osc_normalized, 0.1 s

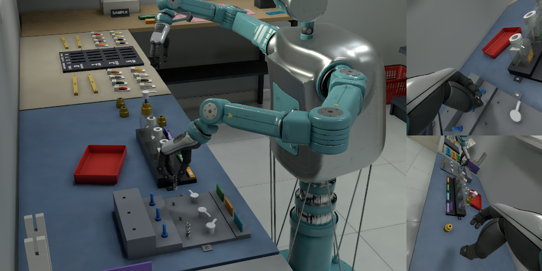R 451 -421 218, 0 0 -100, 65 76 0, 54, tips 15 12 125, 24 81 126, 7 81 126. L 564 234 115, 2 -1 -100, -94 34 -2, 3, tips 15 -39 125, 24 -56 126, 6 -57 125. Base. Camera 861 1462 839, -26 -86 -43, -96 29 0

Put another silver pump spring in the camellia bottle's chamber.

[0.000, 0.000, 0.000, 0.000, 0.000, 0.000, -0.14, 0.000, 0.000, 0.000, 0.000, 0.000, 0.000, 0.000, 0.000, 0.000, -0.008, -0.133, 0.067, -0.004, -0.016, 0.000, 1.00, 0.000, 0.000, 0.000, 0.000, 0.000, 0.000, 0.000, 0.000, 0.000, 0.000, 0.000, 0.000]
